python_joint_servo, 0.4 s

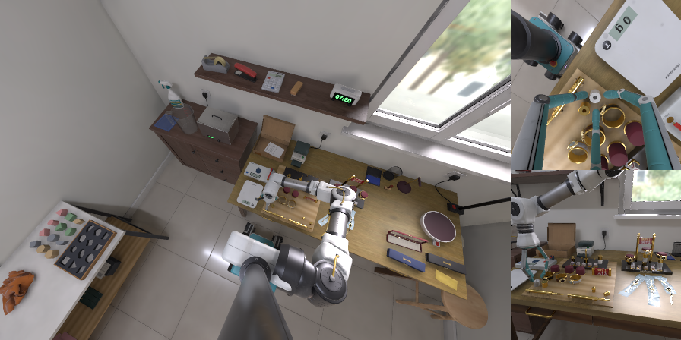R joints 69 14 -111 93 -114 67 -100, 348 57 53, 0 0 -100, 99 15 0, 37, tips 0 -25 199, 22 13 200, -21 13 199. Torso joints 503. Base. Camera 33 19 1256, 39 17 -91, 38 -92 0
arm.servo_j([1.206, 0.239, -1.937, 1.630, -1.994, 1.172, -1.741])
arm.gripper.move(0.037)
arm.move_thumb(0.000, -0.025, 0.199)
arm.move_index(0.022, 0.013, 0.200)
arm.move_middle(-0.021, 0.013, 0.199)
torso.move(0.503)
base.move(0.000, 0.000, 0.000)

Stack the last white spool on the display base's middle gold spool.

arm.servo_j([1.172, 0.230, -1.952, 1.583, -2.015, 1.141, -1.757])
arm.move_thumb(0.000, -0.024, 0.199)
arm.move_index(0.022, 0.013, 0.199)
arm.move_middle(-0.022, 0.013, 0.199)
